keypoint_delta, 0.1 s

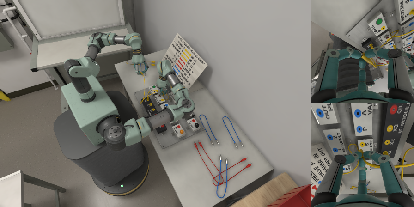R 57 923 738, 0 100 0, -99 0 16, 6, tips 0 -10 147, 10 6 147, -10 6 147. L -104 880 877, 11 92 -37, 96 -1 26, 10, tips 0 16 132, 10 -5 131, -10 -6 131. Base. Camera 1044, 0 82 57, 100 0 0

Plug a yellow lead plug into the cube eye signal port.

R500521499496501502505501500t500501499i499499499m501500499 L499504500491500497511500502t500492495i500505498m500504499 B500500500
